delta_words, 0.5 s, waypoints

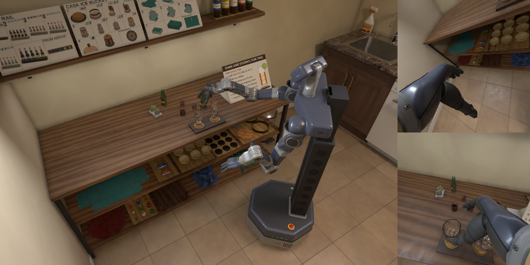R -11 1103 1556, -49 86 -15, -38 -5 93, 86, tips 15 -3 125, 24 97 127, 6 99 125, -10 40 66, -21 39 60. L 165 1265 1064, 1 100 4, 96 1 -30, 96, tips 15 12 123, 21 -106 124, 4 -106 125, -13 -107 122, -28 -104 102. Base. Camera 1328, -2 67 74, 100 3 0

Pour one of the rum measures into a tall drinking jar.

R right 20 down 30 away 100 tipnear 2 cw 17 tipleft 6 close 27t500514500i500488498m500484500r500500498l500500500 L tipaway 0 B500500500
